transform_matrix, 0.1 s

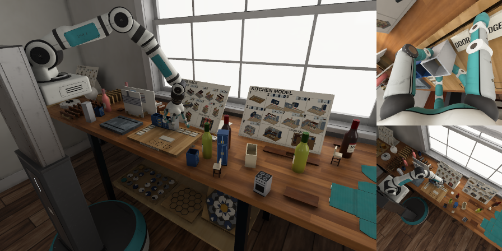R 537 -267 80, 9 35 -93, -100 1 -9, 49, tips 0 -33 147, 95 -31 143, 19 26 146, -19 25 146, -90 -29 145. Base. Camera -323 -1030 614, 71 54 -45, 58 -81 -6
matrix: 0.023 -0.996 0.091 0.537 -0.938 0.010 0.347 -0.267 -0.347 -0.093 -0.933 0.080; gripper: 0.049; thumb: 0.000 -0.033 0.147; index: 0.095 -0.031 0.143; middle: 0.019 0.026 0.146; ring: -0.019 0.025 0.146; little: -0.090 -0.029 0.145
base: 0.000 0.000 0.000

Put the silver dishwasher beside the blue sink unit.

matrix: 0.023 -0.996 0.090 0.537 -0.938 0.010 0.347 -0.267 -0.347 -0.092 -0.933 0.075; gripper: 0.034; thumb: 0.000 -0.018 0.140; index: 0.100 -0.032 0.140; middle: 0.018 0.015 0.142; ring: -0.019 0.014 0.142; little: -0.089 -0.029 0.145
